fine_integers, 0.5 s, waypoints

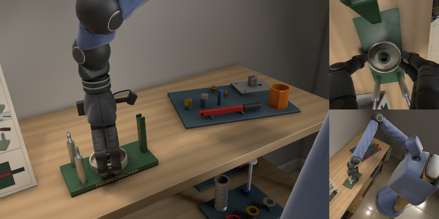R 546 315 39, 0 0 -100, -97 23 0, 83, tips 0 -54 177, 15 52 178, -15 52 178. Camera -75 464 481, 79 -40 -46, -47 -88 -4
54639,31523,3945,-19447,24642,-2,8322,0,-5413,17664,1517,5166,17792,-1517,5153,17789

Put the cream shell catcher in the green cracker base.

54622,31484,3777,-19441,24638,-7,9177,0,-5887,17712,1517,5702,17844,-1517,5693,17840
